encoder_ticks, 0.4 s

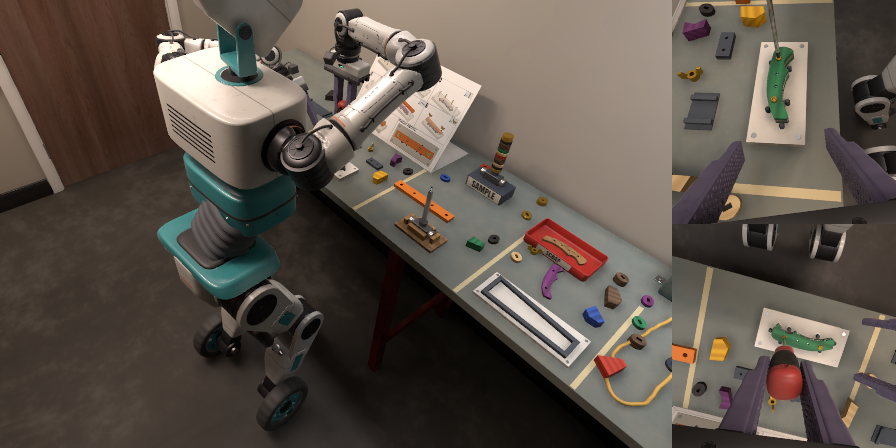R joints 115 9 -101 88 -65 85 74, 422 14 202, 0 0 -100, -3 100 0, 33. L joints 63 66 -71 115 101 -62 -42, 412 161 70, 6 -57 -82, -99 -10 0, 90. Torso joints 324. Base. Camera -446 -780 889, 53 49 -70, 71 -71 5
3360,2155,903,3053,1313,3014,2891,33,2764,2799,1243,3361,3194,1342,1567,90,324,0,0,2048

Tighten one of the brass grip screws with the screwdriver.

3420,2142,829,3060,1377,2956,3391,0,2765,2798,1243,3360,3195,1341,1567,90,324,0,0,2048
